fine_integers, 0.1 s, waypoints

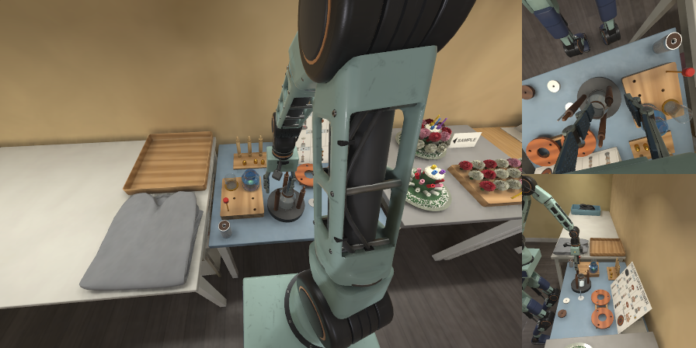R 408 32 189, 0 -1 -100, 5 100 -1, 69. Base. Camera -3 129 762, 64 -5 -76, -8 -100 0
40762,3157,18879,-799,-31401,92,6919,0,0,0

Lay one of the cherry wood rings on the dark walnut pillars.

42804,1491,23764,-570,-31419,33,6916,-57,-41,7
